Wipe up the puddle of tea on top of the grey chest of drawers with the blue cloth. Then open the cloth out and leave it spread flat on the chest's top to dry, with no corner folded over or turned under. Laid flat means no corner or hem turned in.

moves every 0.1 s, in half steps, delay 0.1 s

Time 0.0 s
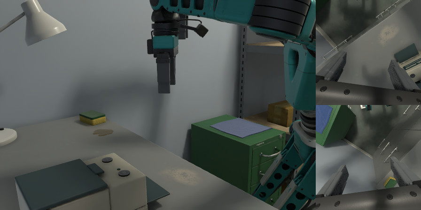C515 R526511541500600500482500402094e584469585 L507538438500600500482500402094e552494381

hold
R506506506500510500500
R517514513500524500492
R530524524500540500500
R540532532500558500495
R546536538500566500500e546506542
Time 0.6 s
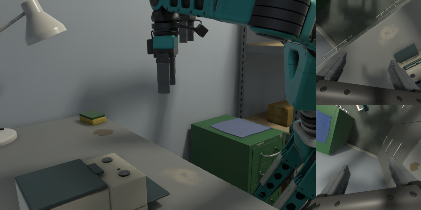C515 R531516545500600500459500409082e587470589 L507538438500600500482500402094e552494381

R548538539500568500495e549506540
R549538536500568500500e549512540
R547540537500568500495e548516539
R548540539499570498500e549520536
R548540539499570498495e551524535
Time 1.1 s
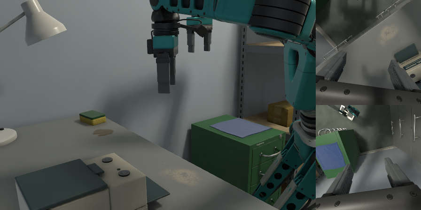C515 R545527555500600500412500453071e601473600 L507538438500600500482500402094e552494381

R547542537500568500500e550528533
R547546537500568500495
R548548539502568499500e545548534
R548548539502568496495e542560531
R548550539503568494500
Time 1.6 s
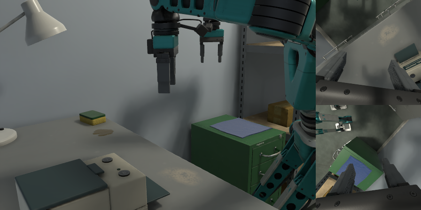C515 R558539565500600500402500518057e615483610 L507537438500600500482500402094e552494381

R548552539505568492495
R550554538507568491500e541556518
R550556538508568490495e541558515
R550558538507568491500e547556509
R550558538507568491495e552554506
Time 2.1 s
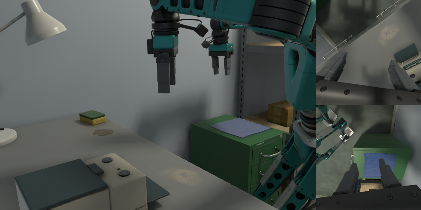C515 R572555576509600502433504574046e627499615 L507538438500600500482500402094e552494381

R550558538507568491500
R549560536507566491495
R549560536507566491500
R549560536507568491500e558526489 Le502500499
R543552530506558494500e549510489
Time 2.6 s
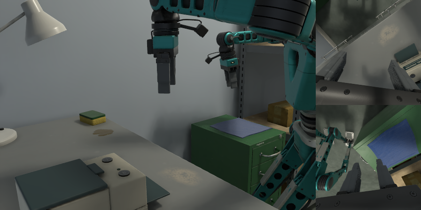C515 R587571586518598499493502600036e643513615 L507538438500600500482500402094e552494381

R532538523504544495500e536508490
R518522515502526496500
R506510506502510499497
hold
hold
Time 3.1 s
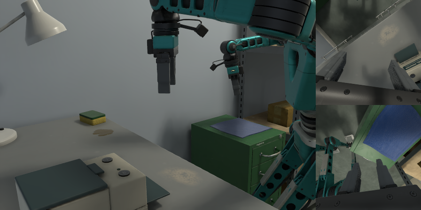C515 R593579590520598496522499597036e652516612 L507538438500600500482500402094e552494381

R500498500
hold
hold
hold
R500506500 L500506500
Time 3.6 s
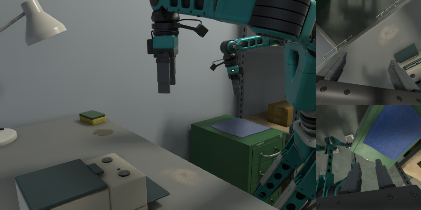C515 R593579590520598496522499598033e652516612 L507538438500600500482500402094e552494381

R500518500e500518500 L500518500e500516500
R500534500e500536500 L500534500e500534500
R500544500e500542500 L500544500e500544500
R500552500e498540501 L500552500e500546500
R500548500e498542501 L500548500e500546500
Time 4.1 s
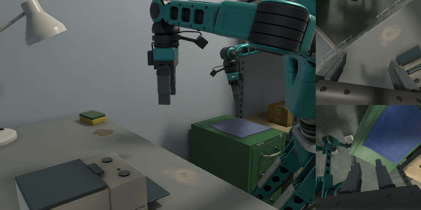C515 R593587590520598496522499598033e652522612 L507546438500600500482500402094e552500381

R500544500e500544500 L500546500e500546500
R500542500e500544500 L500542500e500544500
R500538500e502546499 L500538500e500542500
R500526500e502544499 L500526500e501534502
R500512500
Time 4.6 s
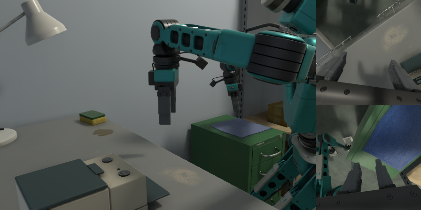C515 R593599590520598496522499598033e652534612 L507558438500600500482500402094e552513381

hold
hold
hold
hold
R504518500499498503500
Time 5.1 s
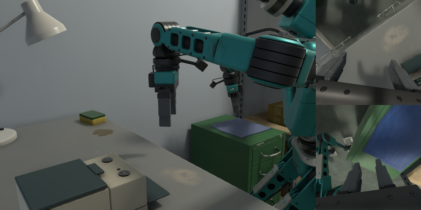C515 R593600590520598496522499598033e652537612 L507559438500600500482500402094e552515381

R511540498500498507500
R516560500503498512500
R519574500503496517500e529492490
R522582501501496518500e525482492
R520580502503496517500e511478498
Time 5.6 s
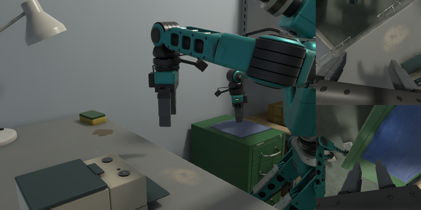C515 R597615590510599498519500598033e657536611 L507559438500600500482500402094e552515381

R517568501502496515500e495478503
R512556500502496511500e485482506
R506542499501498506500e477492509
R502532499e477498509
R500522500e481500507
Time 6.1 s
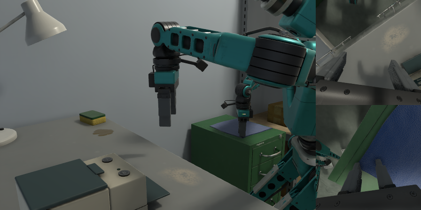C515 R600631590500600500516500599033e655532612 L507559438500600500482500402094e552515381

R500514500e487500505
Re489500504
hold
hold
R500510500498500501490
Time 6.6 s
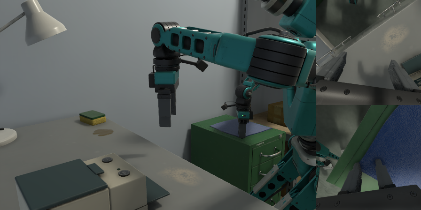C515 R600632590500600501516499599033e653531612 L507559438500600500482500402094e552515381

R500506500498500501490
R500504500499500498490
R500504500499500498490
R501506502500500500490
R501504502500500500490
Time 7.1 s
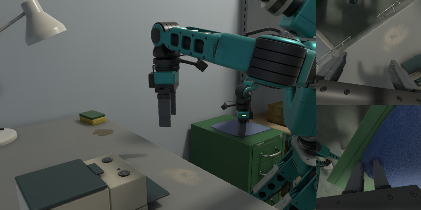C515 R600632590500600500516500599023e653531612 L507559438500600500482500402094e552515381

R500504500499500498491
R500506500499500498493
R500504500500500500495
hold
hold
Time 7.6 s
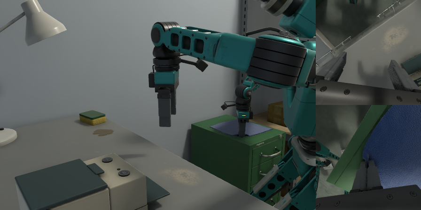C515 R600632590500600500516500599006e653531612 L507559438500600500482500402094e552515381

hold
hold
R502506499499500498490
hold
hold
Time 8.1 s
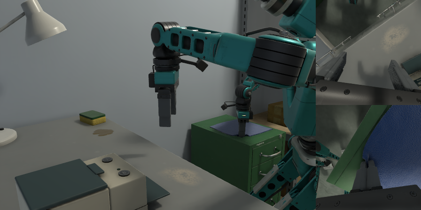C515 R600632590500600500516500599005e653531612 L507559438500600500482500402094e552515381

hold
R502496499 L498500501503494498500
R500482500 L499500503509488495500
R491460493 L499500503513482490500
R480438486 L498500504516478488496
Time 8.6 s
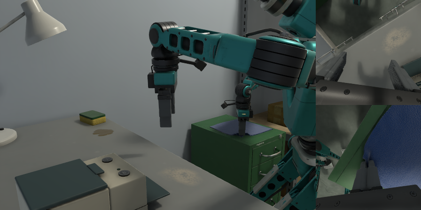C515 R600629590501600500516500599005e655531612 L507559438503600505488505401094e552515381

R471422478 L498500504518476487500
R463412473 L498500504519476489495
R459410471 L496500505519474489500
R457410470 L496500505520474486500
R456410468 L496500505520476486500
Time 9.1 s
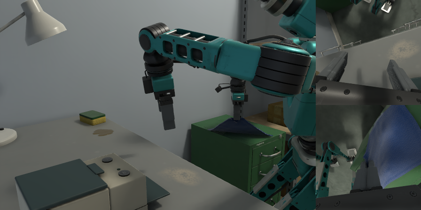C515 R590606583500600500516500599005e656530611 L506559440512596524514522403089e553518379

R455412466 L496498505519476489497
R450416467 L496498505518476487500
R447418466499500503500 L495498503518476487500
R442420465501496509500 L495500503518474487500
R438422462502492515500 L496498505519474489497
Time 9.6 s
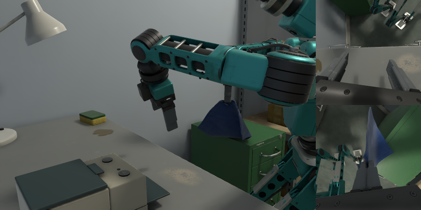C515 R577582574498600500516500599005e641531615 L504558441516589543539535415086e555521376

R434428460500492516500 L496498505519476489500
R432430459500490516500e424470494 L495498503518476487500
R431430457503490517500 L492496502518474487500
R431430457503490517500 L493496504518476487497
R429432458501490518500 L493498504519476489500
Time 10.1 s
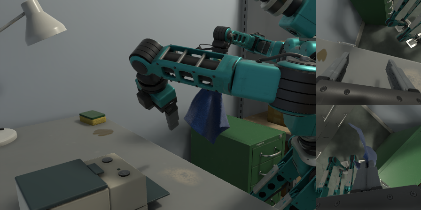C515 R558562563483599502507499600005e619524615 L503557442513578562563542434080e559525372

R429432458501490518500 L493498504519476489500
R428432457501490518500 L495496503518476487500
R428432457501490518500 L493496504518476487497
R429436458501492518500 L492498502518476487500
R428438457501492518500 L492496502519474489500
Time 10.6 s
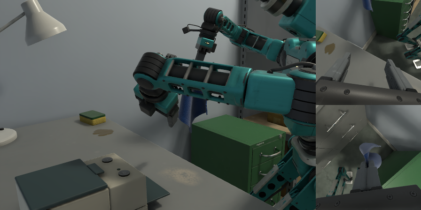C515 R537542552467595501498498600005e599515608 L501556443505564577581542459077e563528368

R427442455501490518500 L492496502519474489500
R426446453501490518500e456464457 L491496501518476487497
R425450452501490518500e456468454 L491496501518476487500
R425456452503490517500 L491496501519476489500
R422460451501490518500 L491498501519476489500
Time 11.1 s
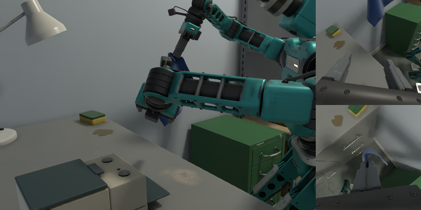C515 R516527539453588499490495599005e585506596 L499555444492550586592536487074e568531365

R421464449500488519500 L491496501518474487497
R423468448500488519500 L491496501518474487500
R420474447501490518500 L491496501519476489500
R417480447500490516500 L490498499518476487500
R419482446499488517500 L489498497518476487497
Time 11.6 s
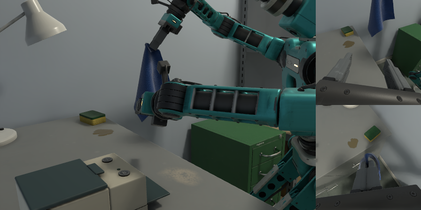C515 R494518525440580495481492598005e573502581 L496554444476536590596524516071e574532361

R419486446499488517500 L492498498519476489500
R416488445500488519500 L492496498519474489500
R415488443500488519500 L490498499518474487500
R417488442499490517500 L490498499518476487500
R417488442499490517500 L492500498514482489500
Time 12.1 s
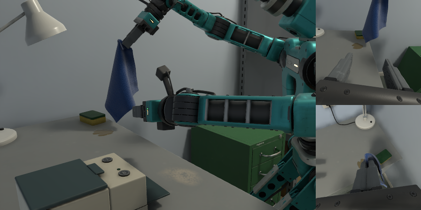C515 R471514510429570487472488595005e563503563 L493554443458524587591507542068e580533359

R419488446500488516500 L496498498510488494497
R434490455499490514500 L497498499505492497500
R454494469500494512500 L500500500
R475498485
hold
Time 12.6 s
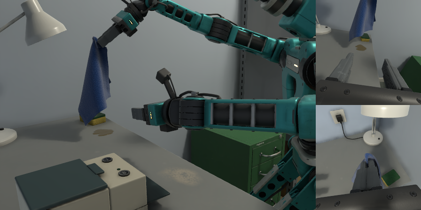C515 R453512498423561482466485593005e558505538 L492553443451521585587500550065e581533358

L500500500
hold
hold
hold
hold
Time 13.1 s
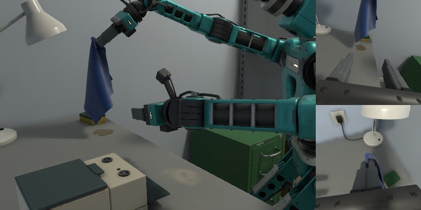C515 R453512498423561482466485593005e558505536 L492553443452521585587500550065e581533358

hold
hold
hold
R504520502498502501500
R508544502493504500500
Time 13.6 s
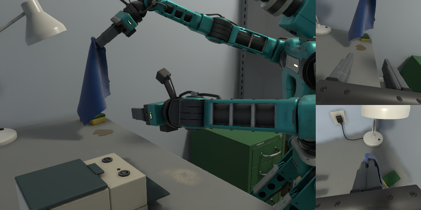C515 R453512498422560482466485593005e558505536 L492553443452521585587500550065e581533358

R513572506487508498500
R519590505486510496500
R519598505486510496500
R519598505485510498500
R516596504485512498500
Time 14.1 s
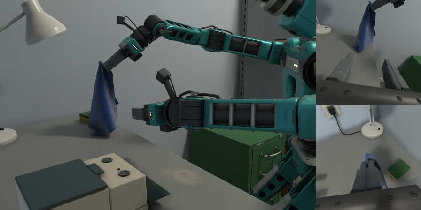C515 R457535499422559482474496597005e557515553 L492553443452521585587500550065e581533358

R513592502486512496500
R508588498492506498500
R503584498497502499500
R499582498
R497578495e500534496
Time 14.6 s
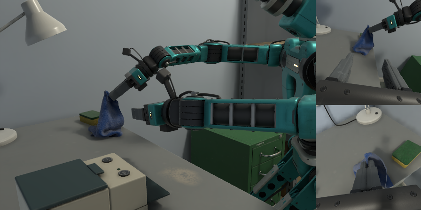C515 R460560499421559482481504598005e556527560 L492553443452521585587500550065e581533358

R494576494e498532489
R491570501
R485556518
R476540530
R469526526
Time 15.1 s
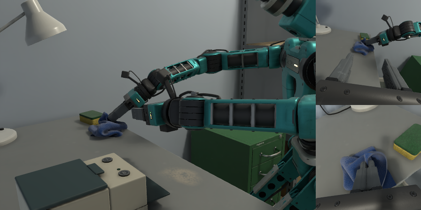C515 R457578501421559482481504598005e556537558 L492553443452521585587500550065e581533358

R461516509
R456508489
R458504472
R471504459
R489504453
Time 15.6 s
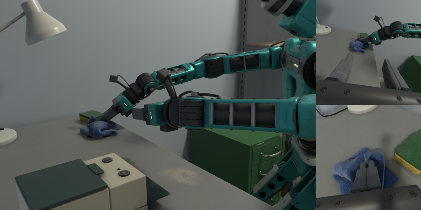C515 R446581500421559482481504598005e554540546 L492553443452521585587500550065e581533358

R511504452
R531504454
R542504468
R547504489
R548504511
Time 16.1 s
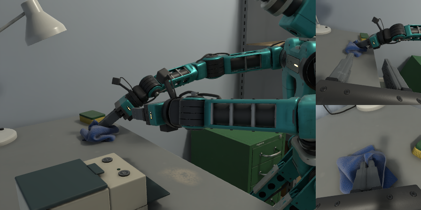C515 R452581490421558482481504598005e554539541 L492553443452521585587500550065e581533358

R543504530
R526504540
R506504545e505492539
R484504547
R465504544
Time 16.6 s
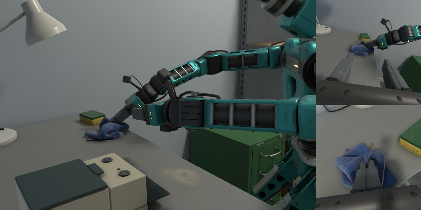C515 R458581498421559482480504598005e556538556 L492553443452521585587500550065e581533358

R455504526
R455504506
R472502480
R494504462
R516504449
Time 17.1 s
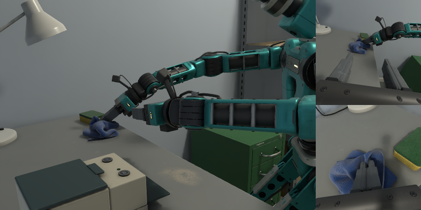C515 R449581500421559482481504598005e555538549 L492553443452521585587500550065e581534358

R535504445
R544502444
R546498445499500498500
R545488450498500497500
R543474456497500495500
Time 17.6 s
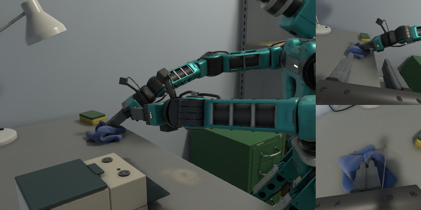C515 R458580486421559482481504598005e554538546 L492553443452521585587500550065e581534358

R540456465497502490500
R535442472494504485500e496458498
R530430480493504483500e500452496
R529424485494502482500e501450495
R525424487494502482500e502456492 Le499498498
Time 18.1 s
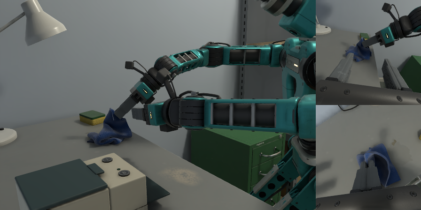C515 R468565478428567481484511598005e554529545 L492553443452521585587500550065e581533358

R521424488495504484500
R517426490495504487500
R514428489495502487500
R511428491495502487500
R511428491495502487500
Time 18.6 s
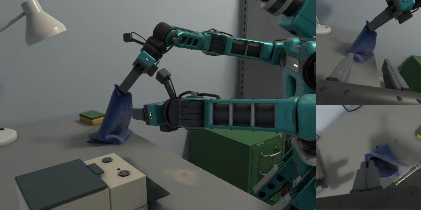C515 R473544475438575479489518598005e555517541 L492553443452521585587500550065e581533358

R509428492496504489500
R508430493496504489500
R508444493497502490500
R506460494496500493500
R501480497498500497500
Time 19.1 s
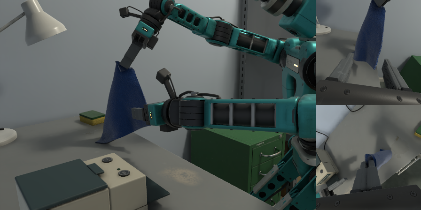C515 R476526472446581476493524597005e558507531 L492553443452521585587500550065e581533358

hold
R500500500
hold
hold
hold
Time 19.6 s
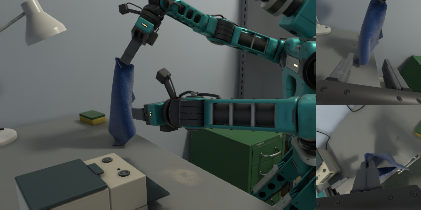C515 R476525472446581476493524597005e559506529 L492553443452521585587500550065e581533358

hold
hold
hold
hold
hold
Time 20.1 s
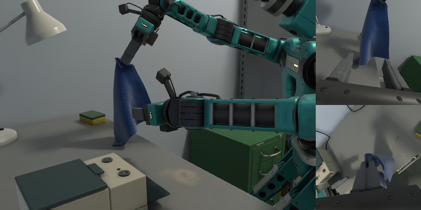C515 R476525472446581476493524597005e559506529 L492553443452521585587500550065e581533358

hold
hold
hold
hold
hold
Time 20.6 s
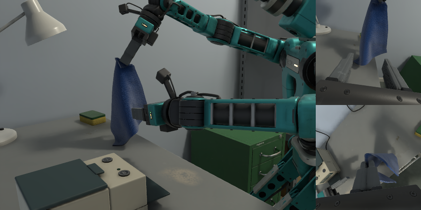C515 R476525472446581476493524597005e559506529 L492553443452521585587500550065e581533358

hold
hold
hold
hold
hold
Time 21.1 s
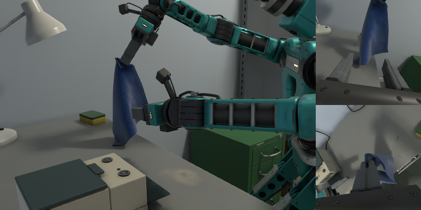C515 R476525472446581476493524597005e559506529 L492553443452521585587500550065e581533358

hold
hold
hold
hold
hold
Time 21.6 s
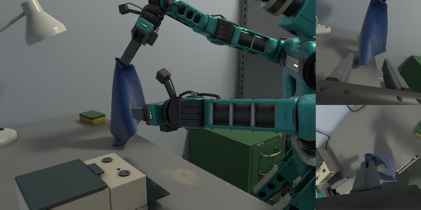C515 R476525472446581476493524597005e559506529 L492553443452521585587500550065e581533358

hold
hold
hold
hold
hold
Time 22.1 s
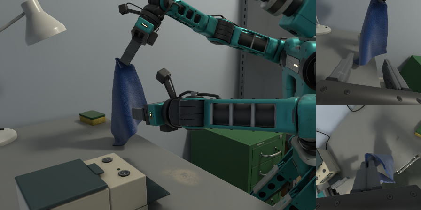C515 R476525472446581476493524597005e559506529 L492553443452521585587500550065e581533358

hold
hold
hold
hold
hold
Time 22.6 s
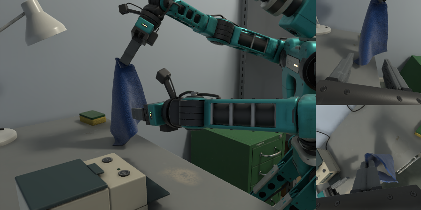C515 R476525472446581476493524597005e559506529 L492553443452521585587500550065e581533358

hold
hold
hold
hold
hold
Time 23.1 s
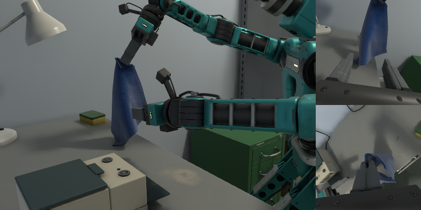C515 R476525472446581476493524597005e559506529 L492553443452521585587500550065e581533358

hold
hold
hold
hold
hold
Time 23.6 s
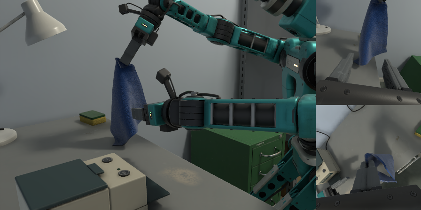C515 R476525472446581476493524597005e559506529 L492553443452521585587500550065e581533358

hold
hold
hold
hold
hold
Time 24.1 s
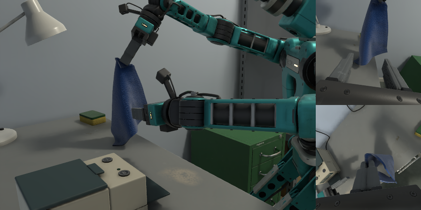C515 R476525472446581476493524597005e559506529 L492553443452521585587500550065e581533358

hold
hold
hold
hold
hold
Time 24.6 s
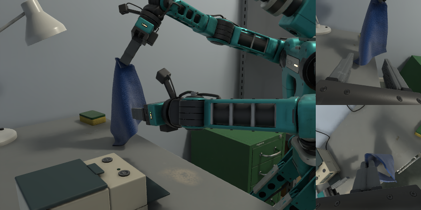C515 R476525472446581476493524597005e559506529 L492553443452521585587500550065e581533358

R486506508500500507500
R468514517502500515500
R449522528503500524500
R439528534502498531500
R434530537504498535500
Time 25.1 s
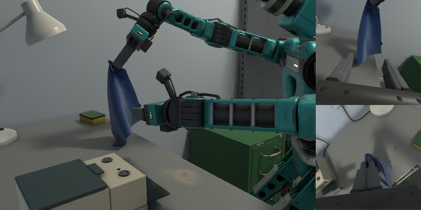C515 R467528477435573477490521597005e557509533 L492553443452521585587500550065e581533358

R434530537504498535500
R435528536504498535500
R438530537504498535500
R443534534504498535500
R450538530503498533500
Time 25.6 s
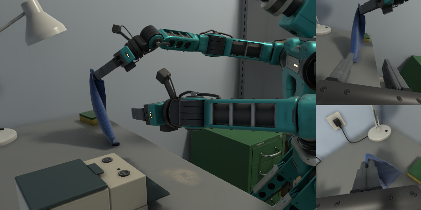C515 R450537487416549479482511598005e555518542 L492553443452521585587500550065e581533358

R460544526503498524500
R469552523504498514500
R478560518
R486566515
R492570514
